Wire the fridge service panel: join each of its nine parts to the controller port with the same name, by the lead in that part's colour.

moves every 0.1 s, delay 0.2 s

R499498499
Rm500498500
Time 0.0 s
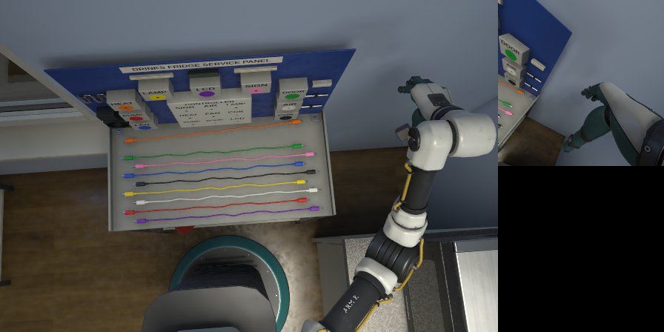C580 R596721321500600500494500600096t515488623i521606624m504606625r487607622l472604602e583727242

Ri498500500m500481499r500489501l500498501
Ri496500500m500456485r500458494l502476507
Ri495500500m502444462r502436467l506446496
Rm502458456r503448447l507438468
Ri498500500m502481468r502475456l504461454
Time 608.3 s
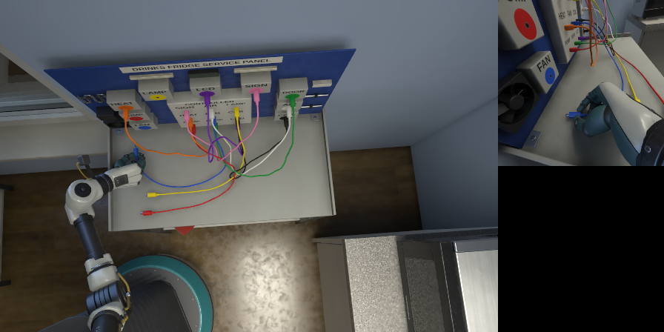C580 R415813317502573568600500496000t516536622i516558623m506543570r490540562l479540556e414773209

R502487497498485490500
R504486498498479487500t499489503l500499503
R507485498498475483500m500500502r500500502l500500502
R507483498497471480500m500500502r500500502l500500502
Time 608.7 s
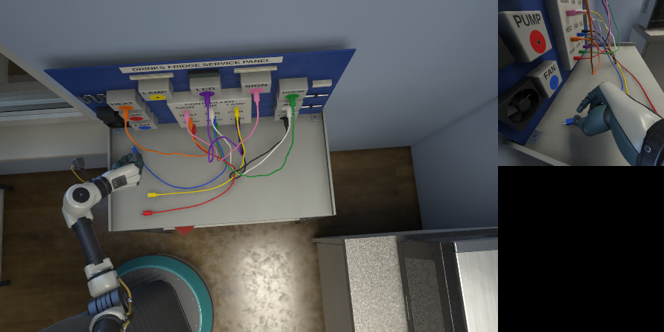C580 R416806315500574567600493507003t515534623i516561624m506543570r490540563l479540556e415775205

R506483497497468478500m500500502r500500502l500500502
R503484495497467477500m500500502
R499487493497467477500
R495488491498467476500
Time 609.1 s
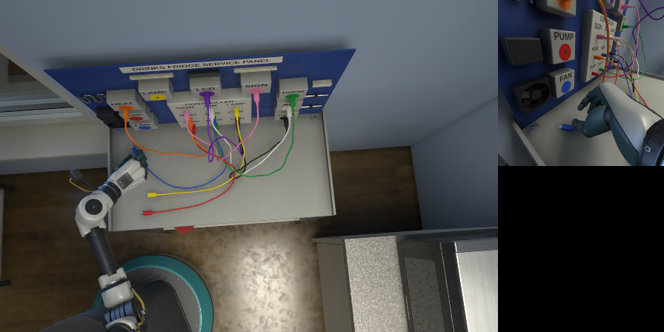C580 R418800314494578563585470544010t515529625i515564625m506543573r490540565l479540559e424778197

R492491489499468476500
R491493487499468475500
R491495487500469475500
R491497488501469474500
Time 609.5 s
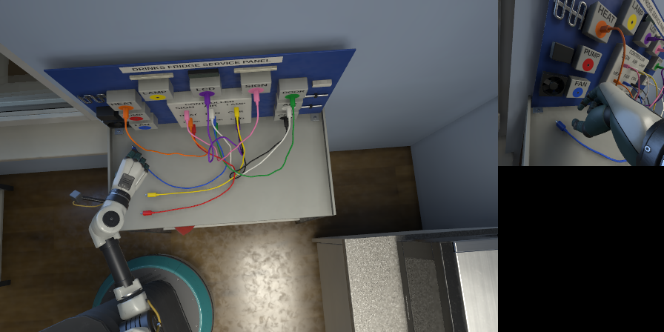C580 R417796311493582557544451575010t515529625i515564625m507543574r490540566l478539559e434780189

R492500491502470475500
R493502495504471475500
R495504499505471476500
R496505503505472476500
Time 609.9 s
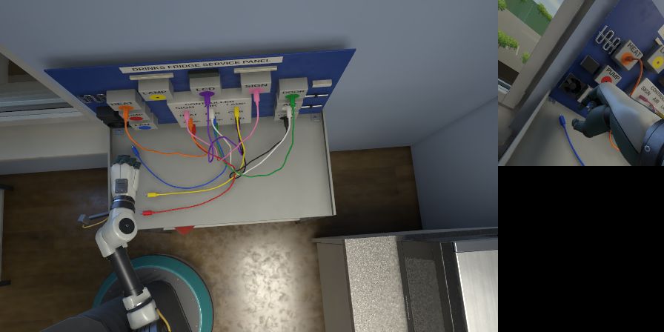C580 R414795306498583556491444582010t515529625i515564625m507543574r490540566l478539559e441780184

R497506506506472477500
R498509508507472476500
R499511510508471476500
R500511512508470476500
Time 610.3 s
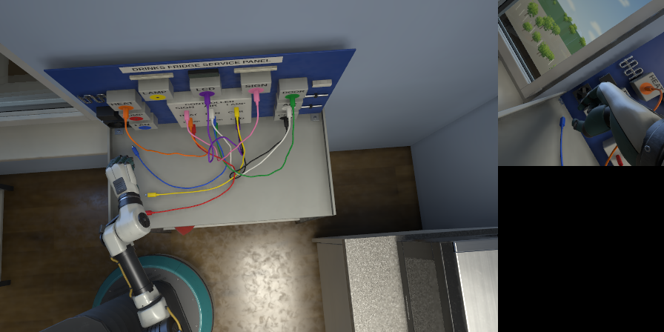C580 R413797307502578562444449566010t515529625i515564625m507543574r490540566l478539559e449778186

R502512512508470477500
R504512512509470477500
R506513511509469478500
R506511509508472481500
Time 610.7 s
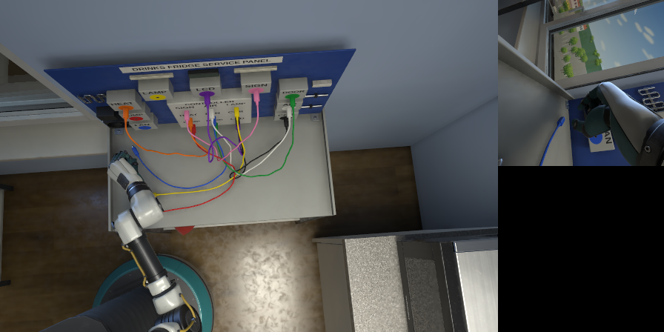C580 R413801311500571570414465536010t515529625i515564625m507543574r490540566l478539559e459775196

R505509506507476485500
R503507503505482489500
R502504502503487492500
R501502501502493496500
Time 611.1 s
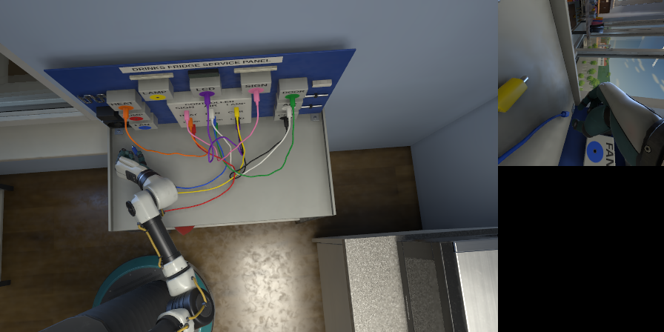C580 R415807316490563577401492493010t515529625i515564625m507543574r490540566l478539559e467769206

R500500500501497498500
hold
hold
R499499499500499500500
